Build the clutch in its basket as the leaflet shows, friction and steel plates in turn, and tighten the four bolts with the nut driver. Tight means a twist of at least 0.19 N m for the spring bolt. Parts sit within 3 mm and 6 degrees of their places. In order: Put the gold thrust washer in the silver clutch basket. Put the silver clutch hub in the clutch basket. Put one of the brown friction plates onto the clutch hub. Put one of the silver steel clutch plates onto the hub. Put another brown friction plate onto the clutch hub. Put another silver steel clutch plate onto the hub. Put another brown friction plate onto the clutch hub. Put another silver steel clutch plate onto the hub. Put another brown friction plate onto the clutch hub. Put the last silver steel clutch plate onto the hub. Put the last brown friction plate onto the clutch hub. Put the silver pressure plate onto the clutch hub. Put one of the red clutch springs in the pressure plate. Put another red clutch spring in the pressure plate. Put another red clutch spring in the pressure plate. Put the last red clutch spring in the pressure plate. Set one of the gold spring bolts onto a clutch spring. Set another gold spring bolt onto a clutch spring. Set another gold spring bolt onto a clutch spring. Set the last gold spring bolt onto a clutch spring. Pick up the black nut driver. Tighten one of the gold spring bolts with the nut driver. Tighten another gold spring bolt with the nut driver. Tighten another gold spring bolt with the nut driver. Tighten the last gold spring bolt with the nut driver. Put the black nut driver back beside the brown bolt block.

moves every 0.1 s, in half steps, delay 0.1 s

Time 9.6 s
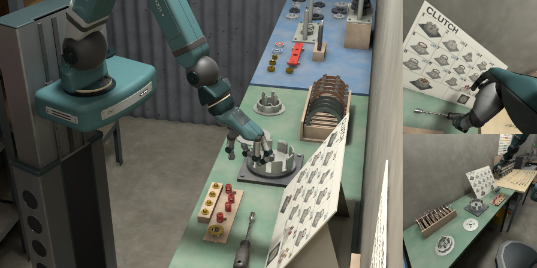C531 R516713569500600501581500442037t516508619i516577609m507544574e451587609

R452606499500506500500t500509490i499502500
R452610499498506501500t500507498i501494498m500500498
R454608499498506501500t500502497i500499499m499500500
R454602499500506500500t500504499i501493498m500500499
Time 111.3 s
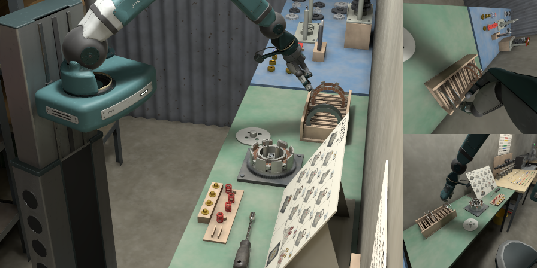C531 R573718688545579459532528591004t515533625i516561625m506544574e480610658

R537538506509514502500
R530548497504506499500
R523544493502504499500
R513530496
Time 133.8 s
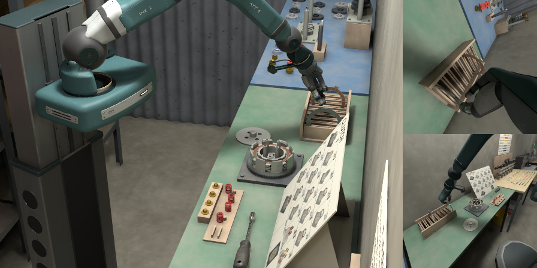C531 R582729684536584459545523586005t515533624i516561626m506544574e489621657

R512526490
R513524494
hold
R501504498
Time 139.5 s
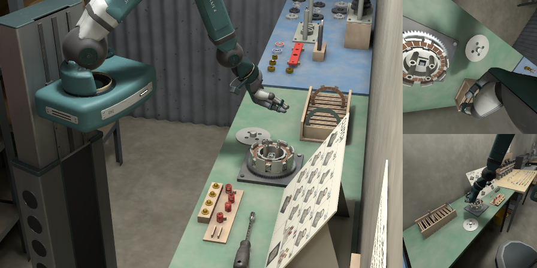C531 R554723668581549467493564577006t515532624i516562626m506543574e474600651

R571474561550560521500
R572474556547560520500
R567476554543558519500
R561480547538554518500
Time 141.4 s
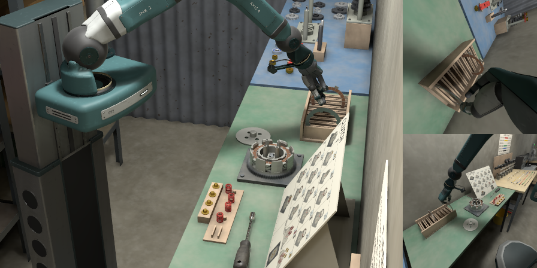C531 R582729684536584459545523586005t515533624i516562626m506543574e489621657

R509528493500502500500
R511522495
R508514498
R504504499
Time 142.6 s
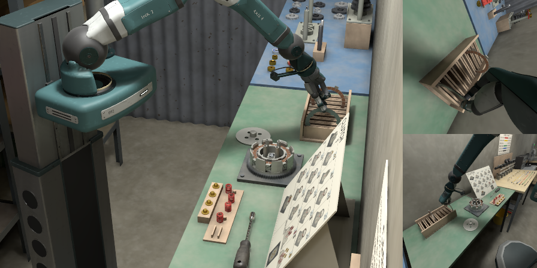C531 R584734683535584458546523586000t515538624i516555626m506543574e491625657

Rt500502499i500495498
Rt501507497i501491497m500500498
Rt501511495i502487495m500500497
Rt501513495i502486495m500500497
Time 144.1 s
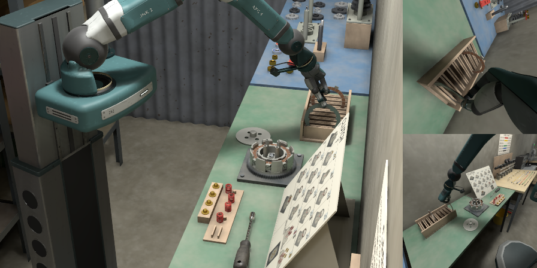C531 R584729683536584459546523586000t515539624i517551625m506544564e489622657

R472426504500498500500
R453430509500496500500
R436438516500494500500
R425448522498490501500
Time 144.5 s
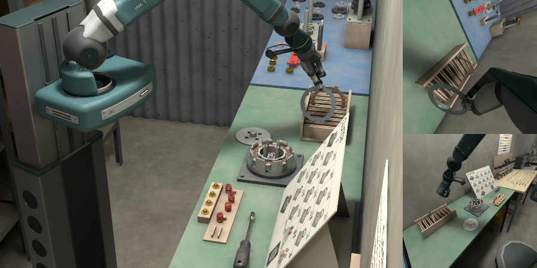C531 R578715684537584459544523587000t515540623i517551625m506544563e482610655

R425462515494486500500
R431476507489480497500
R446496495481470493500
R455514482474460491500
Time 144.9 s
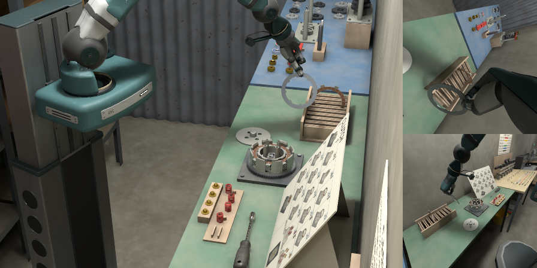C531 R563706687542582460535525590000t515540623i517551625m506544563e471599655

R454526471465450487500
R449530467460442484500
R443532462456438484500
R442532458455438482500
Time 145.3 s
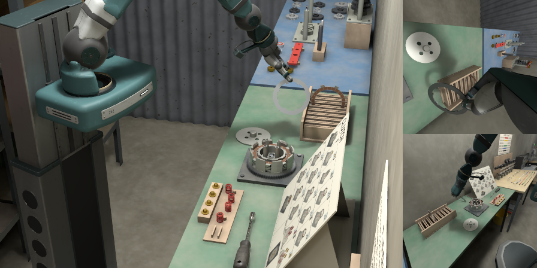C531 R554710682564567462507544589000t515540623i517551625m506545563e467595653

R444534456455438482500
R446534455453438480500
R447534453451436481500
R446536449451438481500
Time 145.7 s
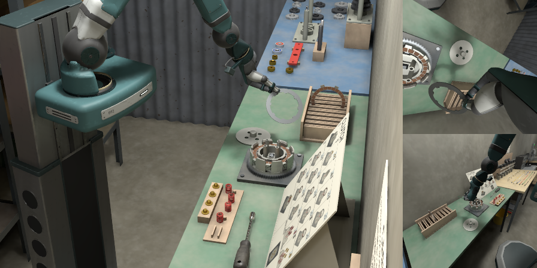C531 R543716674586546478479571567000t516540623i517551625m506545563e465593652

R446542436450444479500
R449548423452450476500
R459548416460468478500
R470544417472484481500
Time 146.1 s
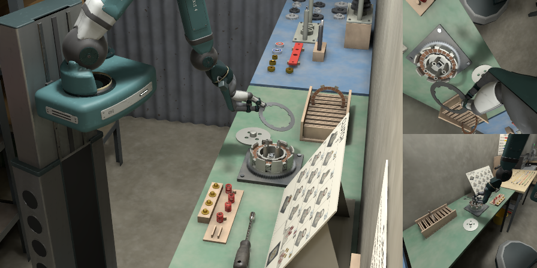C531 R533724663596528504472592527000t516540623i517551625m506545563e470596649

R481534433481494485500
R488524451487498489500
R495510474
R499504488498500499500
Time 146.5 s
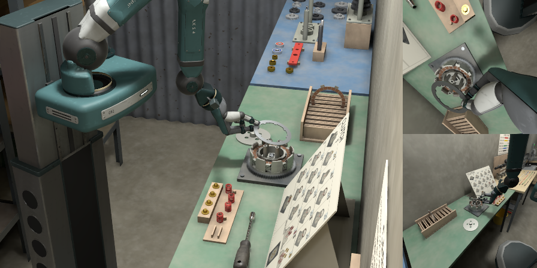C531 R528731650598517509482598511000t516540623i517552625m506545563e480604645

hold
hold
hold
hold
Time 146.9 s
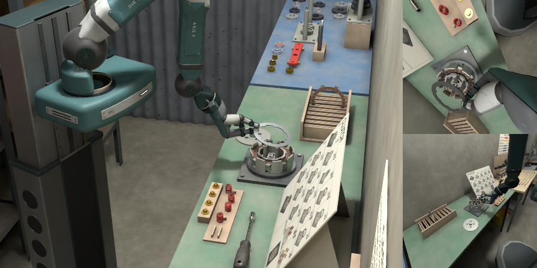C531 R528731648598517509482598510000t516540623i517552625m506545563e480605644

R502512499498500509500
R506524498497500518500
R506530500497500518500
R504530501498500513500
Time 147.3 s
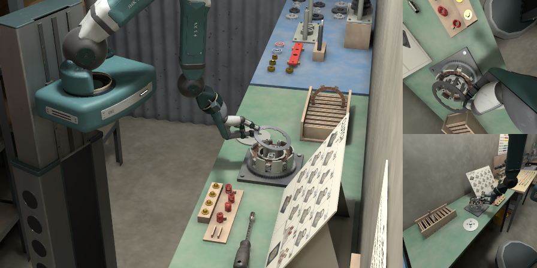C531 R529735648597524508475596508000t516540623i517552625m506545563e481606644

R502526499498500509500
R499522498
R500518500
R500516500
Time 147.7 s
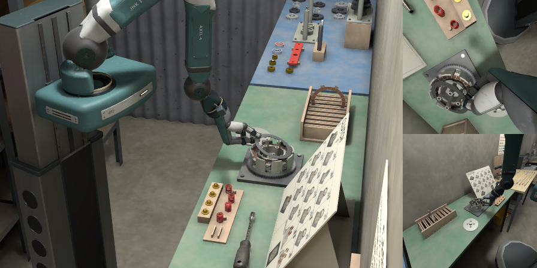C531 R529740648595530508470595507000t516540623i517552625m506545563e483608645

R498510501
R496504501
hold
hold
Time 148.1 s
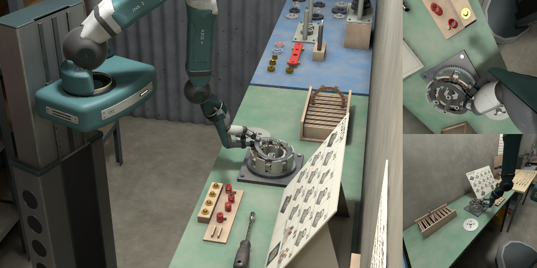C531 R529742648595529508470595507000t516540623i517551625m506545563e485611645

hold
Rt500509497i502491496
Rt500503499i501497499
Rt500499500i500501500
Rt500497500i499503500
Rt500495500i499504500
Rt500492500i499508499m500500502
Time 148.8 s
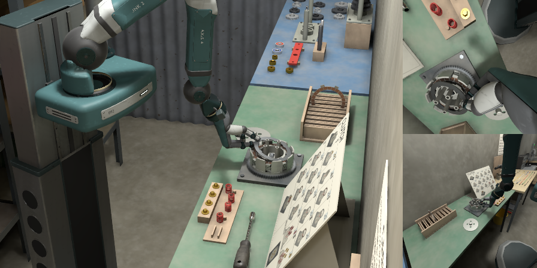C531 R529742648595529508470595507000t516538623i516554626m506545563e485611645

Rt500496501i499509500m500499507
Ri499510500m500499505
R499500502i498510501
R486500508500498500500i498510501m500499504
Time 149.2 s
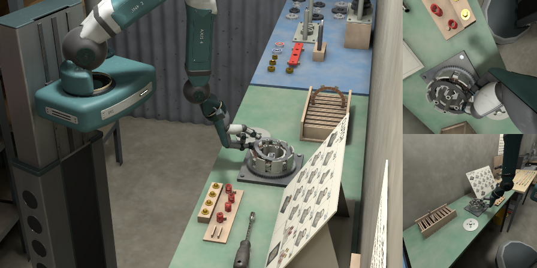C531 R529742648595529508470595507002t515533624i517556624m507544569e485610645

R473498516500496500500i498511502
R470492519500494500500i498511503
R475486515i498510503m500500502
R484480509i500499501m500501502
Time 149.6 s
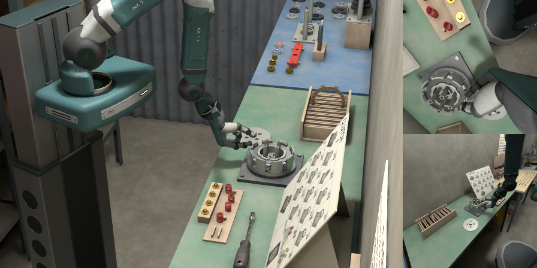C531 R524741650595530511470595506006t516533624i515565625m507543572e483609647

R490478503500498500500i501494500
R496486501i501493499
hold
hold
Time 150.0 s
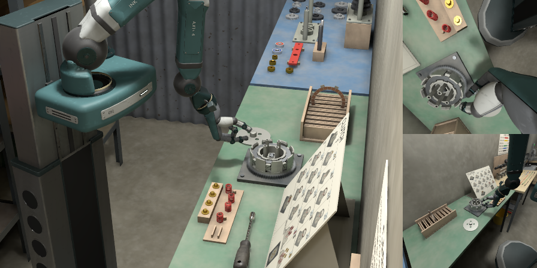C531 R522737652595530512470595506005t516533624i515563626m507543574e480605647

hold
hold
R513496515508506500500
R526490532516512499500
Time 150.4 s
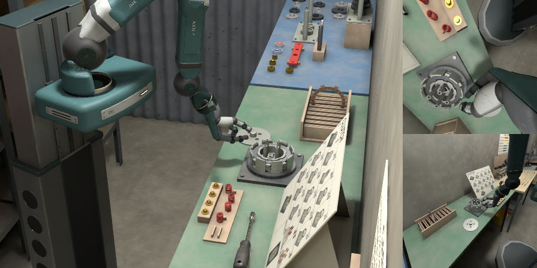C531 R523737653595529511470595508004t516533624i516561625m507543574e480605648

R542484552525520501500
R556480571534528503500
R570476590545536504500
R579472602552542506500
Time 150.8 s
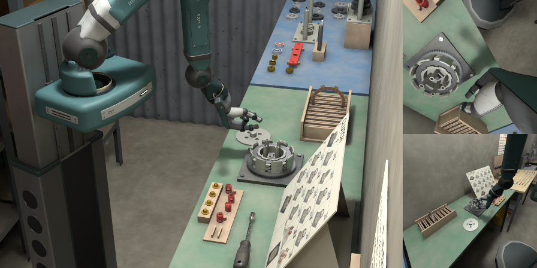C531 R532734663596529502472591531004t516533624i516561625m507544574e478604652

R583470607555546509500
R583468609557548511500
R581468610558548513500
R583466609558548515500
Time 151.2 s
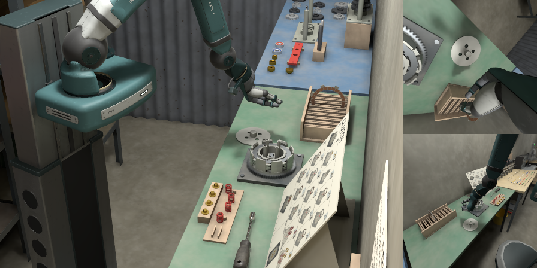C531 R549728684590539483484568571004t516533624i516561625m507544574e475604659

R583468609559548516500
R583468607559548516500
R579468600557546517500
R574472591554542516500
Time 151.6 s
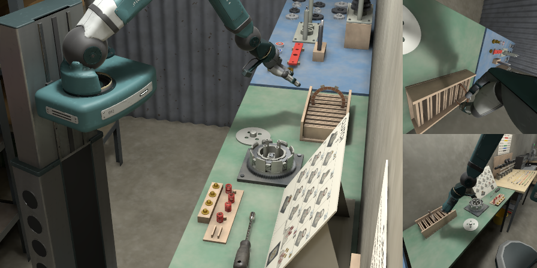C531 R566722706576560474507533594004t516533624i516561625m507544574e477610665

R565484573544536515500
R556500550532526510500
R549520526520516505500
R545538504509510502500
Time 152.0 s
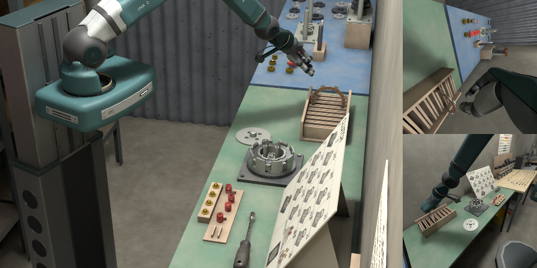C531 R579720719563574476528507596004t516533624i516561625m507544574e482619669

R538542493
R527536492501502498500
R513520496
R504506499500500500500
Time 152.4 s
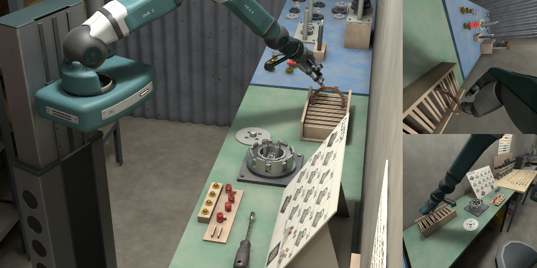C531 R586728718562575475532505595004t516533624i516561625m507544574e487629670

R500498500500500500500
hold
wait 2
R507510494
R516520489500502500500
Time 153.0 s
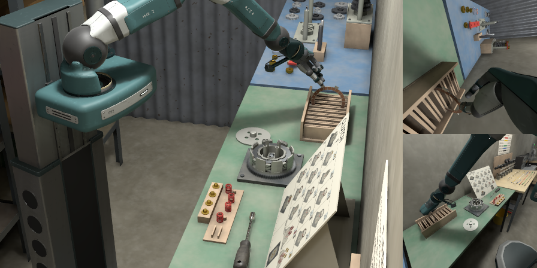C531 R586728718562575475532505595004t516533624i516561625m507544574e487630670

R518524491
R517520493500502500500
R509512495
hold
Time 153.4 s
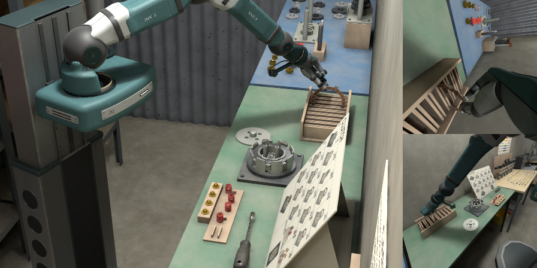C531 R590733717561575474533506594004t516533624i516561625m507544574e489635670

hold
hold
R500500500t499504500i500496500
hold
Rt500504500i501496500
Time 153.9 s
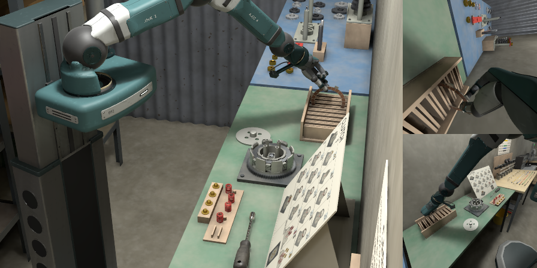C531 R590733717561575474533505594002t515535624i516559625m507544574e490635670

Rt500505500i500495500
Ri500496500
Rt500505500i500495500
Rt500501499i500498499
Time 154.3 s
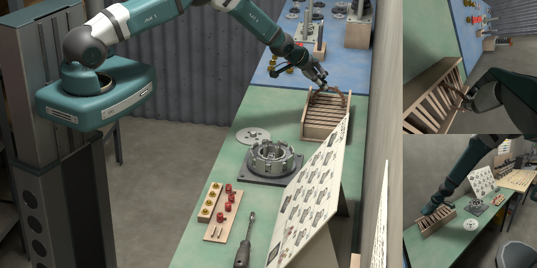C531 R590733717561575474533505594000t515539625i516555626m507544574e490635670

Rt501505498i501494498m500500499
Rt501509496i502491496m500500497
Rt501511496i502490496
R500496500m500500497
R500492500m500500497
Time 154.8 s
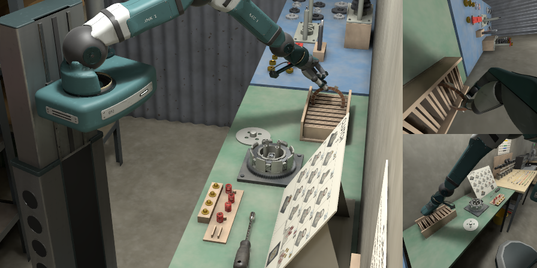C531 R590733717561575474533505594000t515540624i517553625m507544572e490635670

R500482500m500500497
R499468498m500500497
R498450499
R496434501m500500497
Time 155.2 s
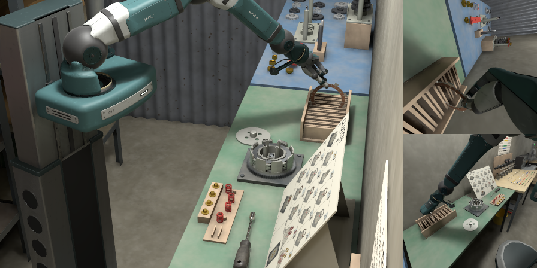C531 R590730717561575474533505594000t515540624i517553625m507544568e489633670

R485426504500498500500
R465428508500496500500m500500497
R446434514500494500500
R430442518500492500500
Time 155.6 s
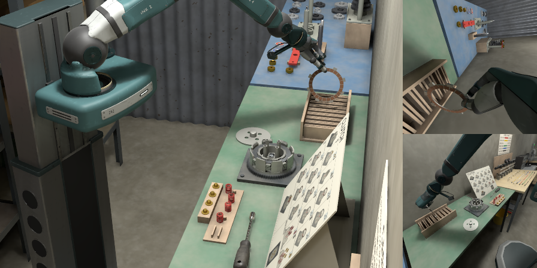C531 R587715718562574475532505595000t515540624i517553625m507544565e484622668

R425456515498490501500m500501498
R429468506492488500500
R436484487482482497500
R446504464473476491500
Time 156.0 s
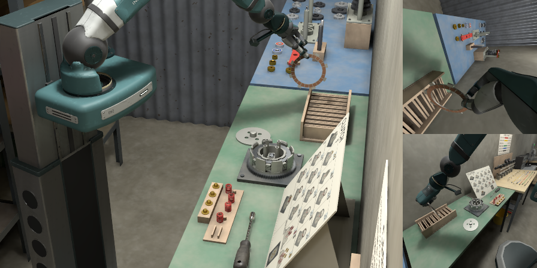C531 R572706720564573478525507597000t515540624i517553625m507545563e474608667

R447520440461468486500
R443530418449460483500
R436534406443454481500
R431538399441450482500
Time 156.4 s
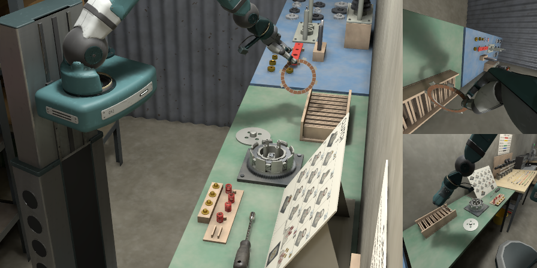C531 R561708709576560476505531595000t515540624i517553625m507545563e469601663

R433538396441450484500
R434538392439450484500
R433538388440450486500
R430538385440450488500
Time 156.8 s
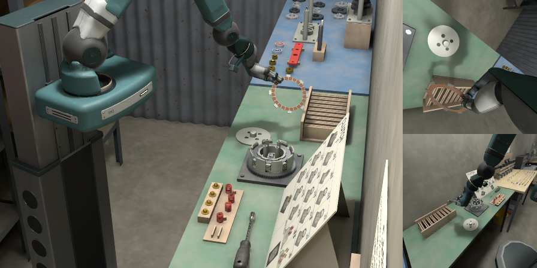C531 R547715689591540486481568571000t515540624i517553625m507545563e466596658

R435540383443454489500
R444544383449462488500t502509497
R455548388458472485500
R467546399468482482500
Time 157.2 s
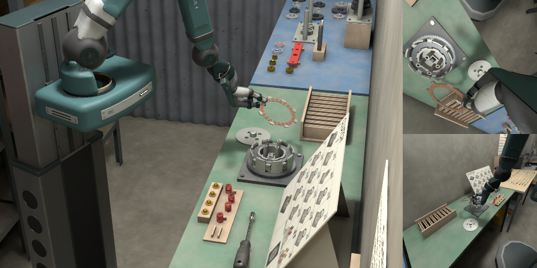C531 R534723667596528504472591530000t515540624i517553625m507545563e469596651

R479538419478492481500
R485530440485496485500
R491520461490500493500
R496508480495500497500
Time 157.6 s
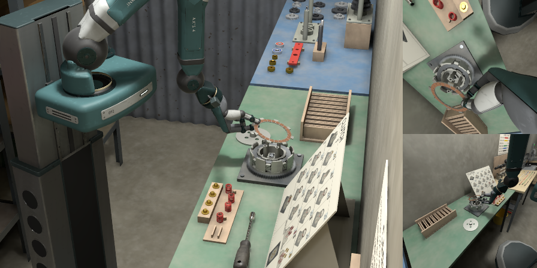C531 R529730651598518509481598512000t516540624i517553625m507545563e479604646

hold
hold
hold
hold
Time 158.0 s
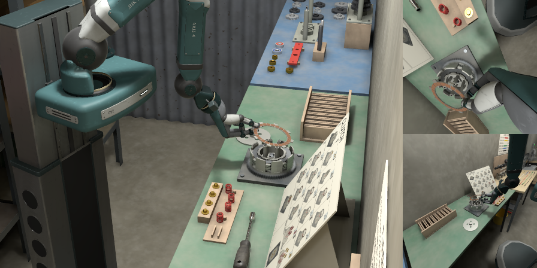C531 R528731648598516509483598509000t516540624i517553625m507545563e481605645

hold
R504514499498502509500
R508526498497502518500
R508530500498500515500
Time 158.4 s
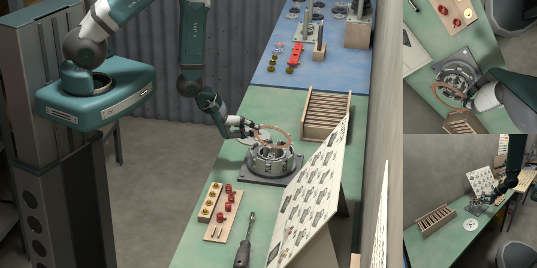C531 R529733648598521508479597509000t516540624i517553625m507545563e481605644

R506528500498500509500
R502524499499500504500
R499520498
R499516498
